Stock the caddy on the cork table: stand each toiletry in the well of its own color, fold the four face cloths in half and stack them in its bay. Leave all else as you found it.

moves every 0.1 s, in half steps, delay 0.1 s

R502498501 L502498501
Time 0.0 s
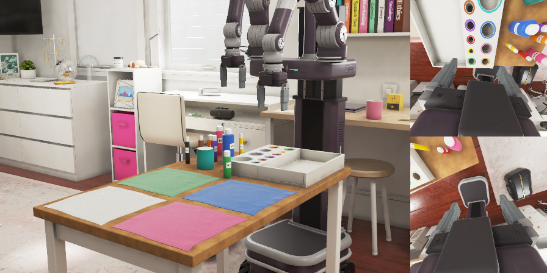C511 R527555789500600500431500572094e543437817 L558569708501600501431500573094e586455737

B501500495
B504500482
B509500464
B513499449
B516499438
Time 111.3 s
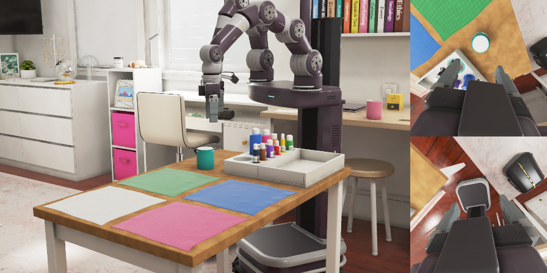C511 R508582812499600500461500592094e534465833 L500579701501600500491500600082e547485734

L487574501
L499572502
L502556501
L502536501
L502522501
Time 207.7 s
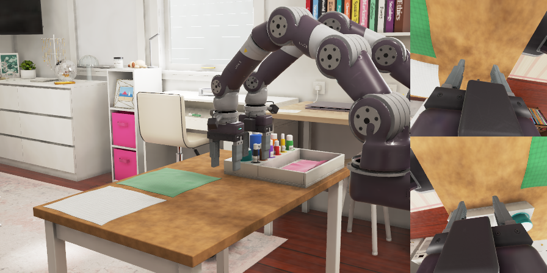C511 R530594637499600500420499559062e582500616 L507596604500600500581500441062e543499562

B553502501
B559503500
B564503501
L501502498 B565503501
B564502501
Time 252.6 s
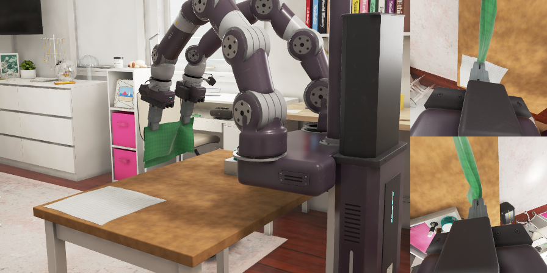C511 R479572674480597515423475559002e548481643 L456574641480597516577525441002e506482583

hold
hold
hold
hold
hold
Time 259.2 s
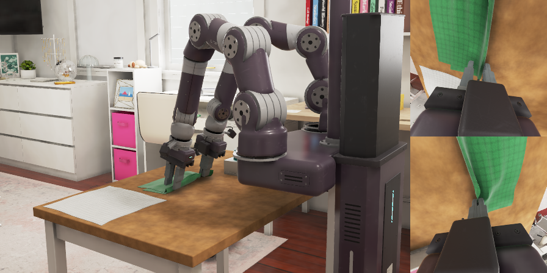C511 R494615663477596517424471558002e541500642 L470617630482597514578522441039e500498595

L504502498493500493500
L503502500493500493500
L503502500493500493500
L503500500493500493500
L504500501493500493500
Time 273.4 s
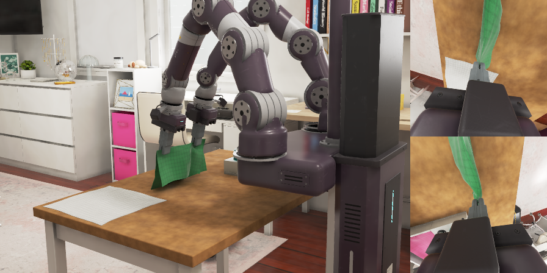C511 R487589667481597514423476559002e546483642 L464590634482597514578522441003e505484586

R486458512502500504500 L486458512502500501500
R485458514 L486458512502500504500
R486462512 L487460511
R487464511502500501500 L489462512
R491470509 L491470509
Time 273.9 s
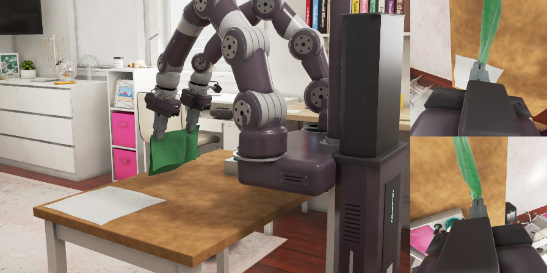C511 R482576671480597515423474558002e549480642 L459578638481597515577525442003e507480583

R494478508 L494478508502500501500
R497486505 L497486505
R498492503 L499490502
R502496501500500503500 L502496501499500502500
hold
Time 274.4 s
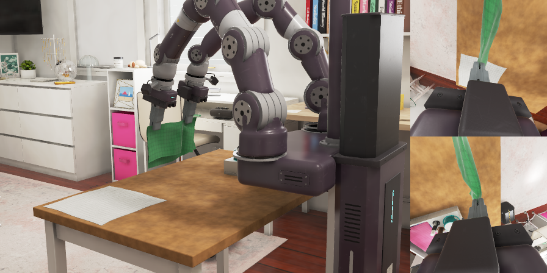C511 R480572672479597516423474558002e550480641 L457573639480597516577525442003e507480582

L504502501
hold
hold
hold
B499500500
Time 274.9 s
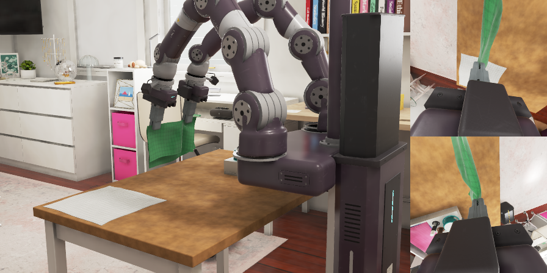C511 R481571672478596516423473558002e550479641 L457573640480597515577525442003e507480583

B492500500
B479500500
B465499500
B452499500
B444498501
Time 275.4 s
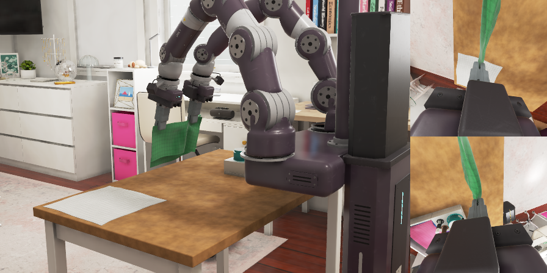C511 R490571667478596516423473558002e559480634 L466572634480597515577525442003e517480576

B440499500
B437499500
B437499499
B438499499
B442499499
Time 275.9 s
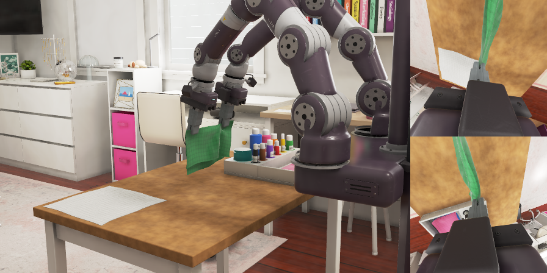C511 R516571648478596516423473558002e585481616 L492573615480597515577525442003e543481557

B448499500
B457499500
B469499500
B482499500
B493498500
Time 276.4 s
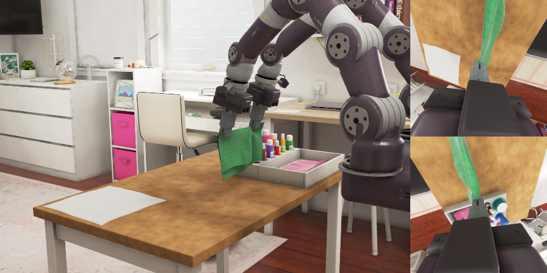C511 R535571634478596516423473558002e602481604 L512573601480597516577526441003e559481546

B499492500
B499481500
B497468500
B495457500
B494448500
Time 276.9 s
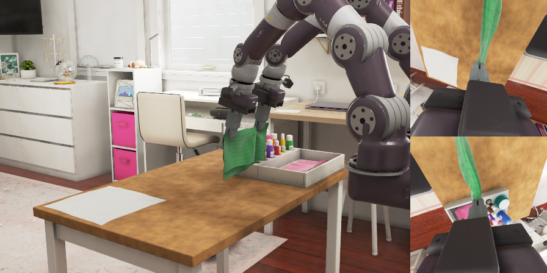C511 R539572639479596516423474558002e607481609 L515574606480597516577525442003e564481551

B493441500
B493436500
B493434500
B492432500
B492433500
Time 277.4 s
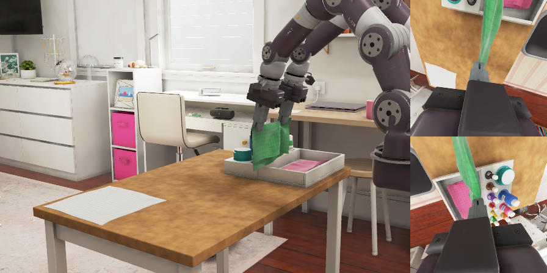C511 R561571662479596516423473558002e628481632 L538573629480597515577525441003e585481574

B493438500
B494444500
B495450500
B496460500
B496470500
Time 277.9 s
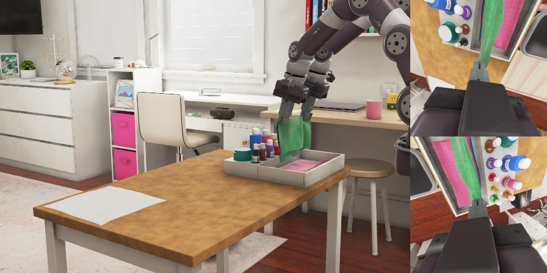C511 R585571687478596516423473558002e652481658 L561573654480597515577525441003e610481600

B497482500
hold
hold
hold
hold
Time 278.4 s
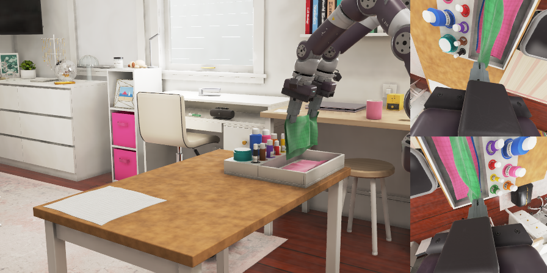C511 R589571692478596516423473558002e656481661 L566573659480597515577525441003e613481603

hold
hold
hold
hold
hold
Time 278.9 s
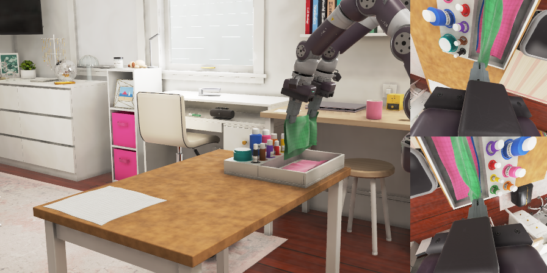C511 R589571691478596516423473558002e656481661 L565573659480597515577525441003e613481603

hold
hold
hold
hold
hold
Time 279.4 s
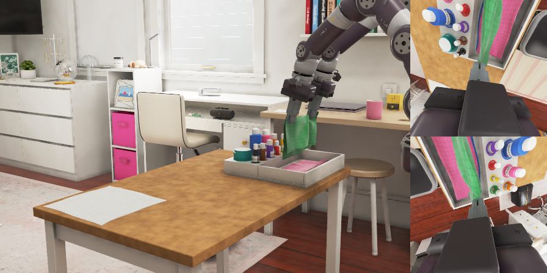C511 R589571691478596516423473558002e656481661 L565573659480597515577525441003e613481603

hold
hold
hold
hold
hold
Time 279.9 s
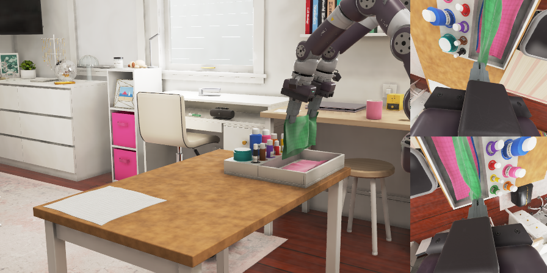C511 R589571691478596516423473558002e656481661 L565573659480597515577525441003e613481603

hold
hold
hold
hold
hold
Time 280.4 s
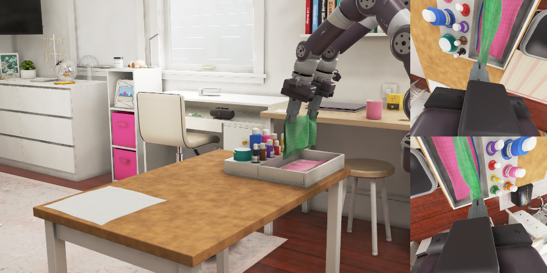C511 R589571691478596516423473558002e656481661 L565573659480597515577525441003e613481603

hold
hold
hold
hold
hold
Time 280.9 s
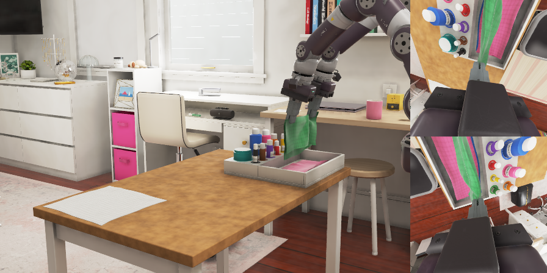C511 R589571691478596516423473558002e656481661 L565573659480597515577525441003e613481603

hold
hold
hold
hold
R500502500 L500502500
R499504502 L499504502
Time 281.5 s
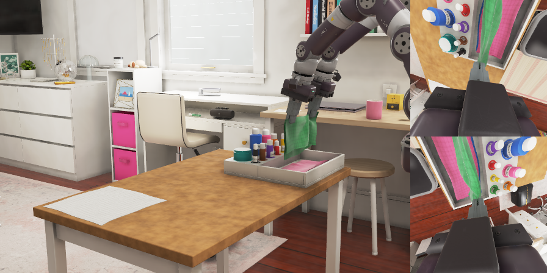C511 R589571692478596516423473558002e656481661 L565573659480597515577525441003e613481603

R497506505504500498500 L497506505
R494508508 L493508507
R490512510505500496500 L490510510
R488514514506500495500 L486514512
R486516517506500495500 L484516516
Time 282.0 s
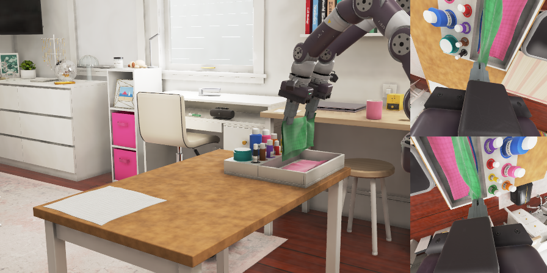C511 R587574694482596519422474557002e652484662 L563575661480597515577525441003e611483606

R484516518508500496500 L483516517
R484518518509500494500 L483516517
R484518518509500494500 L483516517502500501500
R486516517508500496500 L483516517
R487514515508500496500 L485514514
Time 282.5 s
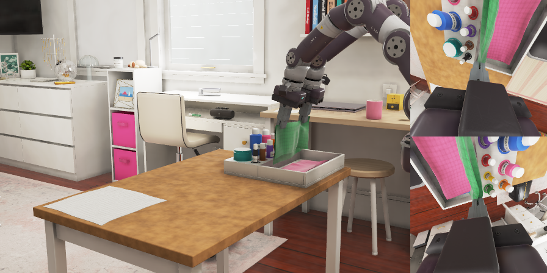C511 R582577699486596525421474556002e646488664 L558579666480597516577525442003e607487609

R489512512505500496500 L489512512
R491510509504500498500 L491510509
R495506507504500498500 L494506505
R498504503 L496504502
hold
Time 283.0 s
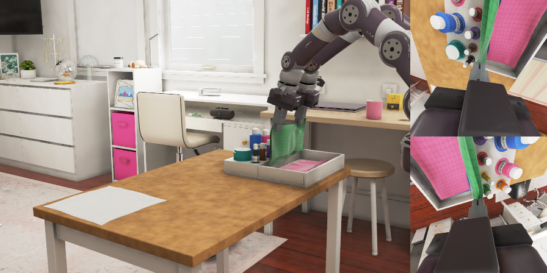C511 R580580702490595529420475555002e642492665 L555581668480597516577526442003e605491612

hold
R503502500
hold
hold
hold
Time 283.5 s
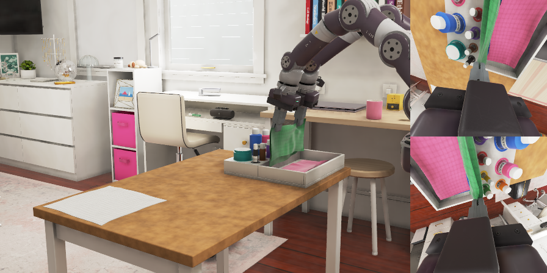C511 R580580702489595529421474555002e642492665 L555581668480597516577526442003e605491612

R501500498
R500500497
L500500497
hold
hold
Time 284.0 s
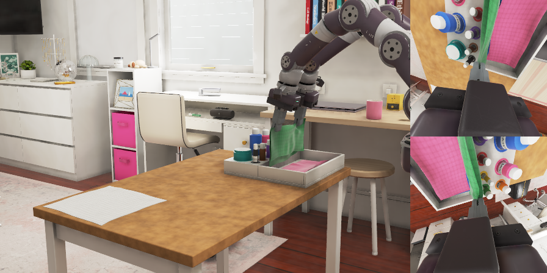C511 R579580702489595529420474555002e642492665 L555581668480597516577526442003e604491612

hold
hold
L503502500
hold
hold
hold
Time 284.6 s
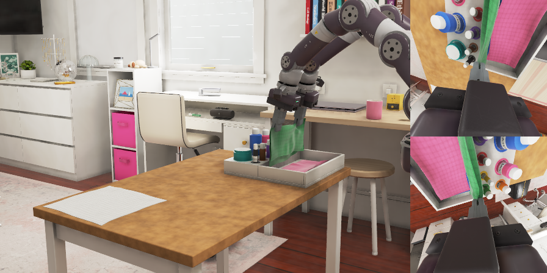C511 R579580702489595529421474555002e642492665 L555581668480597516577526442003e604491612

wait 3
R503504500 L500502500
R502506501 L500506500
R502512501 L500512500
R500516500 L503516500
R503520500 L503520500
R504520498 L504522498
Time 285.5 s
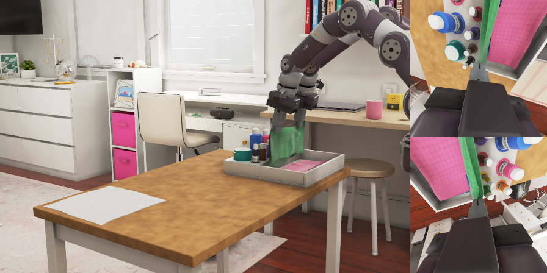C511 R579583702490595529420475555002e641494665 L555584669480597516577526442003e604492613

R508520496 L506520495
R510518493 L510518493
R514516490502498501500 L513516492500500503500
R515514489 L515514489
R515512489 L515512489
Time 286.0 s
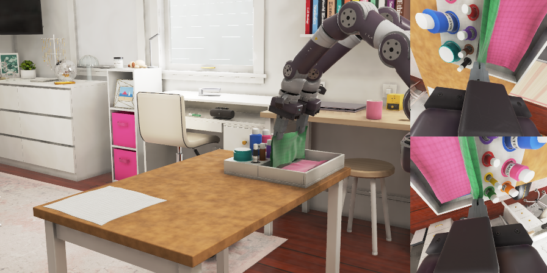C511 R582587700489595529420474554002e641494665 L558589667479596516577527442003e604492614

R515514489 L515514489502500501500
R515516489 L514516490
R515514489 L515514489
R514512488502500501500 L515512489
R514514488500500503500 L515514489
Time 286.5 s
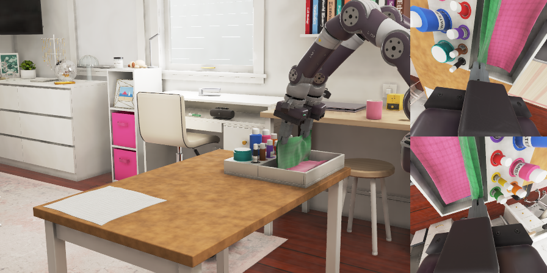C511 R585591698489595530420473554002e642493664 L561592664478596517577527442003e606492613

R516516487 L515516489502500501500
R515514489500500503500 L515516489
R516514487500500503500 L515514489502500501500
R518516488 L516516487
R515516489498500503500 L516516487500500503500
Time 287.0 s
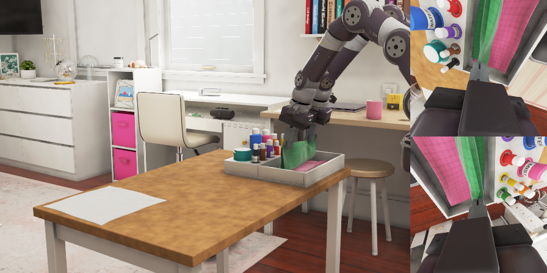C511 R589594695487595530421472554002e643492663 L565596661477596518576529442003e607491612

R516516487 L515516489
R516516487500500503500 L515516489502500501500
R515516489500498503500 L515516489502500501500
R515516489499498504500 L516516487
R515516489499500504500 L515516489500500503500
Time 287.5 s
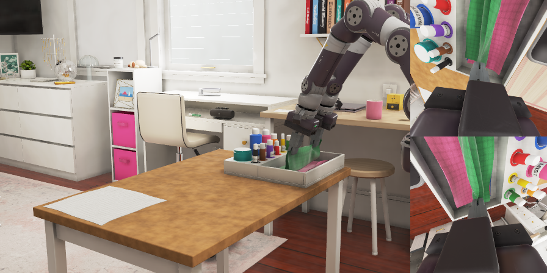C511 R592598692484594529421470554002e644492662 L568600659476595518576530442003e608492612

R515516489499500504500 L514516490502500504500
R515516489498500506500 L515518489
R515518489497500505500 L515518489502500501500
R515518489497500505500 L515520489502500501500
R513518489497500505500 L514518490
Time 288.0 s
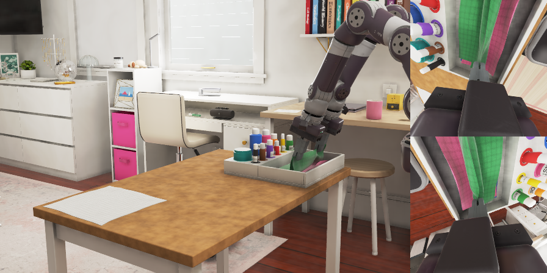C511 R596602689480594527422468554002e645493662 L572604656474595520575532443003e610493612

R513518489495500507500 L514518490502500501500
R513516489495500507500 L513516492
R511516491497500505500 L513516492500500503500
R509514491497500505500 L510514493
R510516490497500505500 L510516493
